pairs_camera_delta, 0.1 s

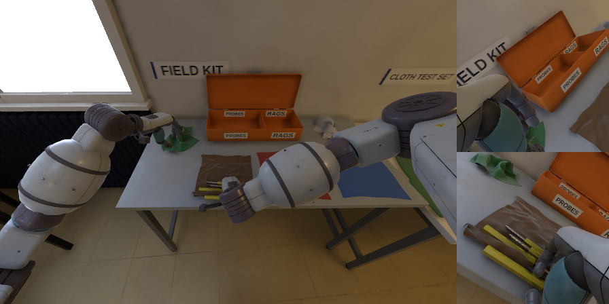R 3 199 680, -1 67 74, 0 -74 67, 11, tips 24 36 133, 26 81 135, 9 54 93. L -229 -50 675, 11 52 84, -41 80 -44, 29, tips 21 -33 153, 30 -83 155, 6 -83 155. Base. Head 0 45. Camera 1445, 0 -71 -71

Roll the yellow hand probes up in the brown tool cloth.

R: position x=+0 y=+0 z=+0 rotation rx=-0.1 ry=+0.0 rz=+0.0 grip=+1 thumb thumb_x=+0 thumb_y=+0 thumb_z=+0 index index_x=+0 index_y=+0 index_z=+0 middle middle_x=+0 middle_y=+0 middle_z=+0 | L: position x=+0 y=+0 z=+0 grip=+1 thumb thumb_x=+0 thumb_y=-1 thumb_z=+0 index index_x=+0 index_y=+1 index_z=+0 middle middle_x=+0 middle_y=+1 middle_z=+0 | base forward=+0 left=+0 turn_left=+0.0
